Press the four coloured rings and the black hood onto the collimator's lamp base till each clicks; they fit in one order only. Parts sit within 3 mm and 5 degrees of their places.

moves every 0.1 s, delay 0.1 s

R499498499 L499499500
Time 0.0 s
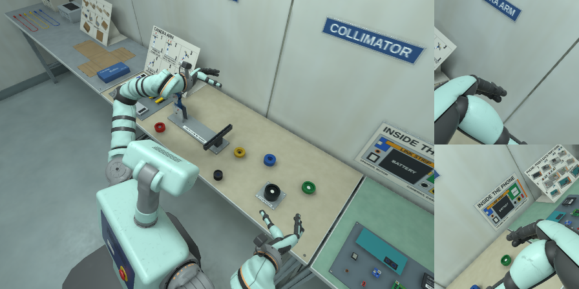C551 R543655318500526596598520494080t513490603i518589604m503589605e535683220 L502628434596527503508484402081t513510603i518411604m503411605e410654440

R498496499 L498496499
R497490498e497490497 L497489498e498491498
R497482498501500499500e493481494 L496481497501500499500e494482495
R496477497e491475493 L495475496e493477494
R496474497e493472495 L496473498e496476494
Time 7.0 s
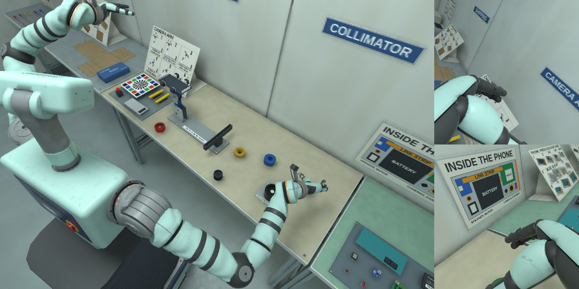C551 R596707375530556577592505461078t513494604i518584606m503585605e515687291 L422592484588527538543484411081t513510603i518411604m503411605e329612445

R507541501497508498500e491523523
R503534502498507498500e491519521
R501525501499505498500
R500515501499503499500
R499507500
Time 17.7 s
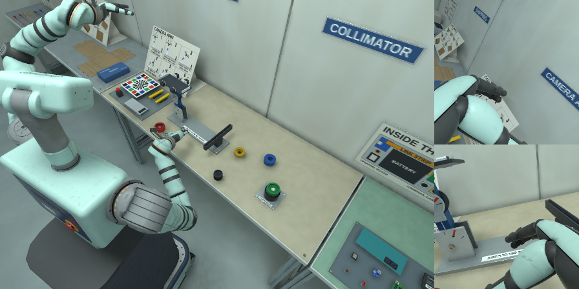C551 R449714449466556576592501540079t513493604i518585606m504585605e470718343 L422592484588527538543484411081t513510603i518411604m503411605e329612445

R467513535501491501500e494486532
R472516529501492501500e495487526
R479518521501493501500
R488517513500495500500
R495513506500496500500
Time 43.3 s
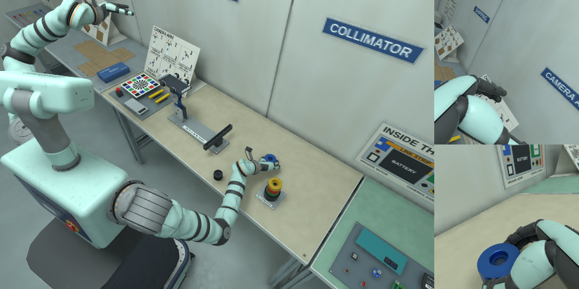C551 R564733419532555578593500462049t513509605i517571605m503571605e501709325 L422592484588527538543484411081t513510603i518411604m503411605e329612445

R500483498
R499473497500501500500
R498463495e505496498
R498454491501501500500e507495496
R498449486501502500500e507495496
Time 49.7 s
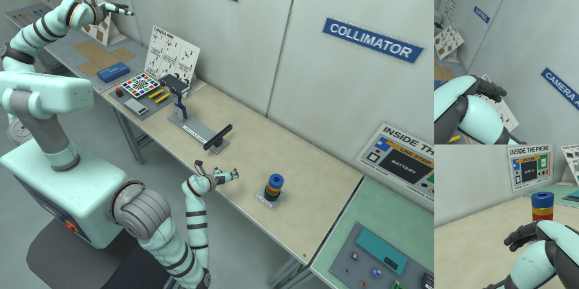C551 R508714391511559580599500486066t513500604i517579605m503579606e483713289 L422592484588527538543484411081t513510603i518411604m503411605e329612445

R488522499499498501500e495498494
R494515500e500498496
R498507499e501499498
R499502499500499500500e501500499
hold
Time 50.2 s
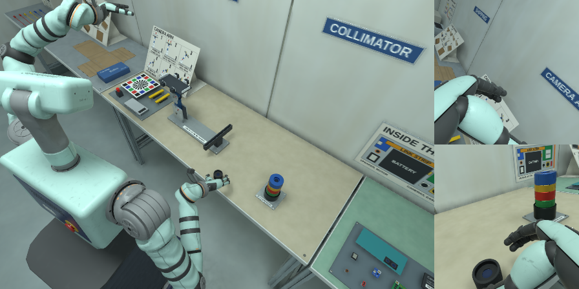C551 R501725391508560580599500490066t513500604i517579605m503579606e480713286 L422592484588527538543484411081t513510603i518411604m503411605e329612445

hold
hold
R500498499
R501498499
hold
hold
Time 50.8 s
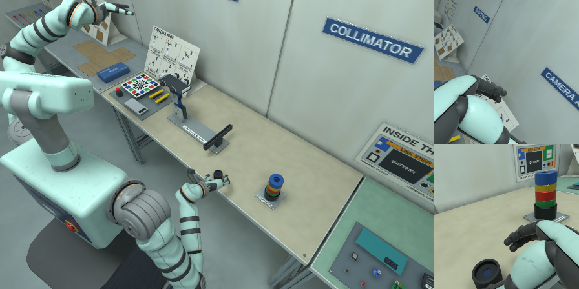C551 R502725391508560580600500490066t513500604i517579605m503579606e480713285 L422592484589527538543484411081t513510603i518411604m503411605e329612445

hold
R500506504t500505500i500495500m500495500
R501514509500501500500
R501516511t500505500i500495500
R501514511t500505500i500495500m500495500
R500508509t500505500i500495500m500495500
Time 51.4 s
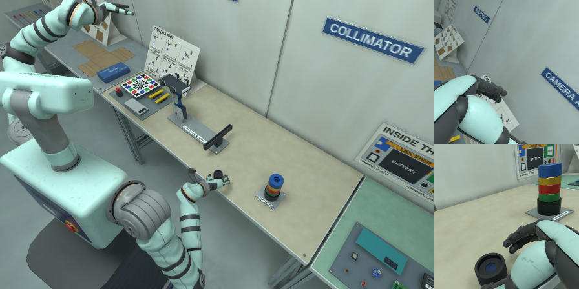C551 R502730395508560580599500490057t513504604i517574605m504574606e479714289 L422592484588527538543484411081t513510603i518411604m503411605e329612445

R500502506t500505500i500495500m500495500e503502508
Rt500505500i501495500m500495500e504500505
R500499500t500505500i501495500m500494500
Rt500504500i500495500m500494500
Rt500504500i500495500m500494499
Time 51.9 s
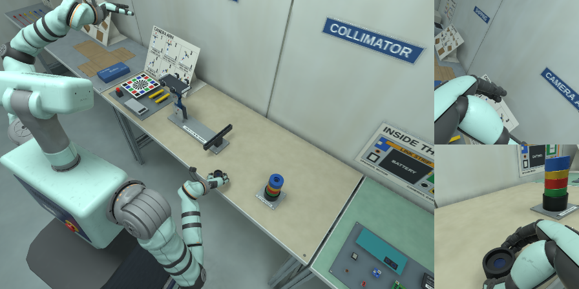C551 R502733398508560580599500490043t513511604i518567605m504567606e480715292 L422592484588527538543484411081t513510603i518411604m503411605e329612445

Rt500504500i500495500m500497500
Ri500498500m500498499
Rt501515498i500492499m500495499
Rt502525494i499486496m500492497
Rt502528493i499484496m500491498
Rt502528492i499482495m500488497
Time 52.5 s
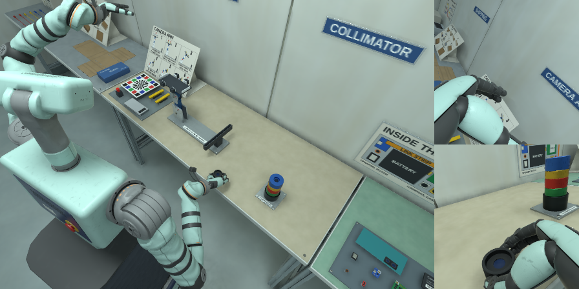C551 R502733398508560580599500490036t513514605i518563605m503563605e480715292 L422592484588527538543484411081t513510603i518411604m503411605e329612445

hold
hold
Rm501489497
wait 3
R500499499
hold
hold
R500493499
R501485498500501500500
R507476496500503500500
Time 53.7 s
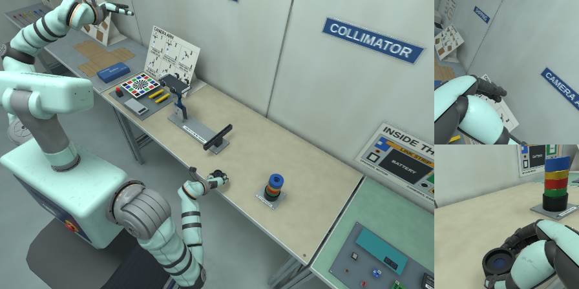C551 R502732398508560580599500490035t513515605i518563605m503563605e480715292 L422592484588527538543484411081t513510603i518411604m503411605e329612445

R514469493500504500500e503501505
R522463489500506500500e506500506
R528461486500508500500e505500507
R533463484500508500500e508498507
R537466484500507499500e512497506
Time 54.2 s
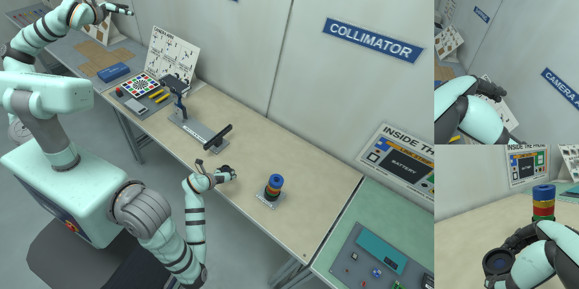C551 R512715393515560578598501480035t513515605i518563605m503563605e481716294 L422592484589527538543484411081t513510603i518411604m503411605e329612445

R541470483500507499500e515495505
R543474483500508500500e518494504
R544477483500508500500e519492503
R545479483500507499500e519490501
R546482482500507499500e519489500
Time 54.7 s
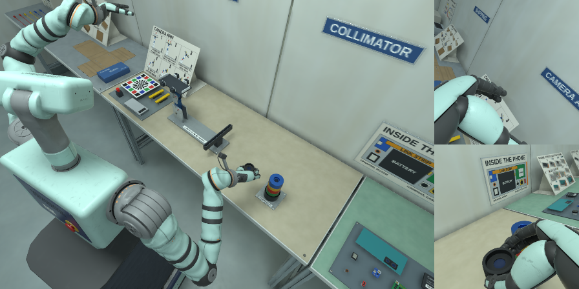C551 R536700384525561575595501467035t513515605i518563605m503563605e490712296 L422592484589527538543484411081t513510603i518411604m503411605e329612445

R545485482500507499500e518488499
R537492486500506499500e514490498
R528499489500505500500e509493497
R517503492
R507504496500502499500
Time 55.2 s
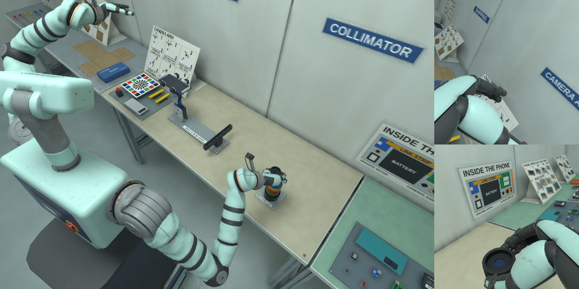C551 R558694376533561572590501457035t513515605i518563605m503563605e498706295 L422592484588527538543484411081t513510603i518411604m503411605e329612445

R502502498
Rt501527492
hold
hold
hold
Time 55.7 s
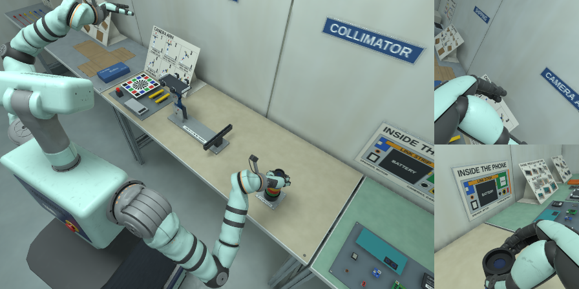C551 R560696375535561571590500456035t513515605i518563605m503563605e498706294 L422592484588527538543484411081t513510603i518411604m503411605e329612445

hold
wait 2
R499499500499500500500
R499501500498500500500
R499504499
R499505499499500500500
